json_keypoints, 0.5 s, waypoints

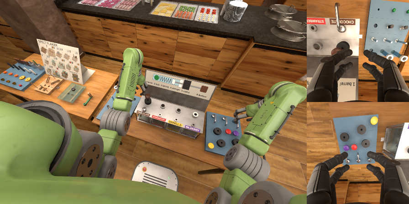R 494 -379 236, 0 0 -100, 4 100 0, 46, tips 18 -31 147, 18 31 146, -18 31 146, -18 -31 146. L 530 244 236, 0 -1 -100, 4 100 -1, 26, tips 18 21 147, 18 -21 147, -18 -20 147, -18 21 146. Base. Camera 101 19 832, 52 16 -84, 28 -96 0
{"right": {"points": [493.3, -379.3, 355.7, 492.5, -412.3, 235.8, 494.9, -346.3, 235.7], "thumb": [18.4, -31.4, 146.6], "index": [18.4, 30.7, 146.5], "middle": [-18.4, 30.7, 146.5], "ring": [-18.4, -30.7, 146.5]}, "left": {"points": [529.5, 244.5, 356.4, 530.6, 266.6, 236.3, 528.6, 220.9, 236.6], "thumb": [18.3, 20.8, 146.7], "index": [18.4, -20.8, 146.9], "middle": [-18.4, -20.3, 146.6], "ring": [-18.4, 20.7, 146.3]}, "base": [0.0, 0.0, 0.000]}

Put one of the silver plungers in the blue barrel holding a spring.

{"right": {"points": [493.7, -378.9, 355.7, 492.7, -412.2, 235.8, 495.2, -345.9, 235.7], "thumb": [18.4, -31.2, 146.6], "index": [18.4, 31.4, 146.5], "middle": [-18.4, 31.4, 146.5], "ring": [-18.4, -31.4, 146.5]}, "left": {"points": [529.6, 338.5, 245.1, 530.7, 362.0, 125.1, 528.8, 315.9, 125.0], "thumb": [18.2, 20.9, 146.4], "index": [18.4, -20.7, 146.7], "middle": [-18.4, -20.1, 146.1], "ring": [-18.4, 20.9, 146.3]}, "base": [0.1, 0.0, 0.000]}
